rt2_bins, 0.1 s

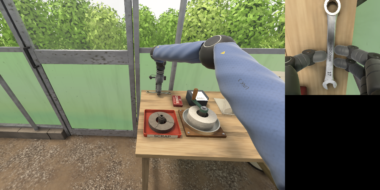R 1018 -25 803, 0 0 -100, 100 2 0, 14, tips 0 -23 159, 15 13 161, -15 13 160. Base. Head 7 32. Camera 146 8 1331, 83 10 -54, 12 -99 0

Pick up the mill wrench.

0 127 127 129 128 128 128 215 128 126 128 128 131 128 128 131 128 128 128 128 128 128
